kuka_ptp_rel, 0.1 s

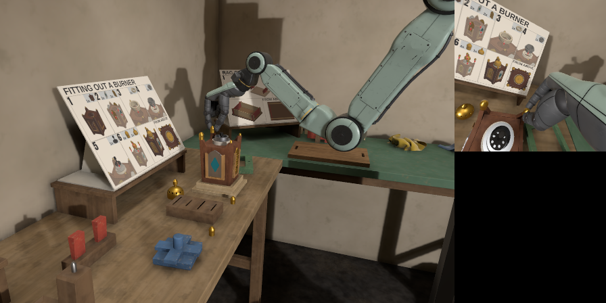R joints 15 22 106 5 -86 10, 694 -113 202, 12 14 -98, 94 -34 7, 1, tips 19 42 148, 21 70 150, 8 54 75, -13 52 67. Torso joints 663. Base. Camera 307 937 455, 29 -91 -30, -95 -31 2

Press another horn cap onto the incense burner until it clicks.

PTP_REL {A1 0.14, A2 0.08, A3 0.09, A4 0.10, A5 -0.17, A6 -0.09}
GRIP(0.0)
SET_thumb({thumb_x -1.0, thumb_y -9.0, thumb_z 2.0})
SET_index({index_x -1.0, index_y 9.1, index_z 2.0})
